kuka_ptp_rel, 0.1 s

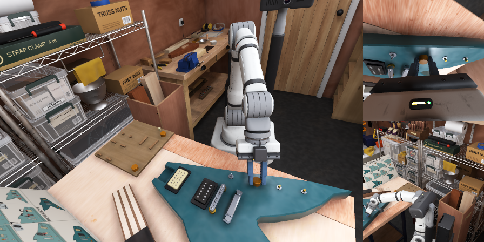R joints -11 -4 114 1 43 -1, 523 96 62, 45 10 -89, -21 98 1, 23. Torso joints 336. Base. Camera 877 42 561, -72 -32 -61, -31 94 -13

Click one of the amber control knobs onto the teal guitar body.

GRIP(0.0)
